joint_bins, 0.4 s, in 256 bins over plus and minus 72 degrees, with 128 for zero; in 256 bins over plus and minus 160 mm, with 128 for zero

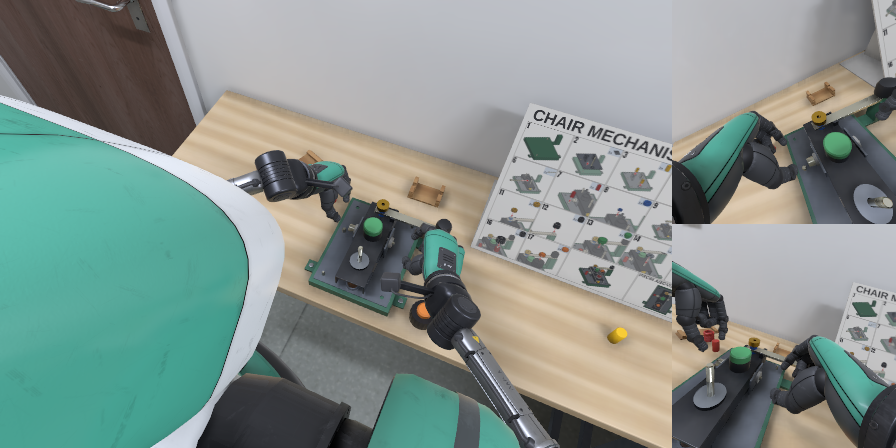R joints 11 48 -50 106 -18 -24 92, 460 -109 901, 33 46 -83, 93 0 37, 20, tips 15 23 124, 15 71 125, 6 44 74, -10 40 66, -21 39 60. L joints 26 28 -49 97 16 -59 58, 492 49 902, 1 -26 -96, -100 -3 0, 20, tips 15 -23 125, 15 -71 126, 7 -44 74, -10 -40 66, -21 -39 59. Torso joints 398. Base. Camera 9 -166 1664, 49 23 -84, 41 -91 -1

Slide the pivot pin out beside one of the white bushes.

128 128 128 128 128 128 128 51 128 128 128 128 128 128 128 128 128 128 128 128 128 128 128 127 128 125 133 124 124 133 53 128 128 128 128 128 128 128 128 128 128 128 128 128 128 128 128 128 128 128
